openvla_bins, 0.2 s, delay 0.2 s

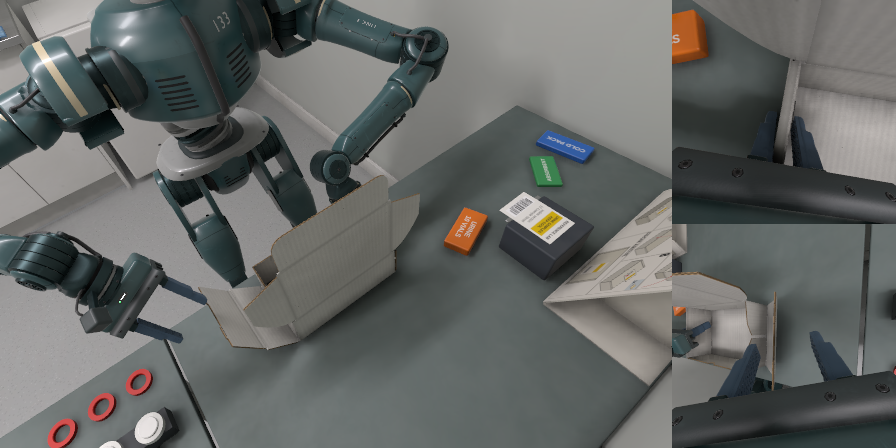R -241 150 629, 69 48 54, -52 85 -9, 60. L 89 50 821, 48 74 46, -78 60 -15, 19. Base. Camera 701, -11 -63 -77

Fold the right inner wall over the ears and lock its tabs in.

125 131 127 132 135 134 139 128 128 128 128 128 128 37 128 128 128
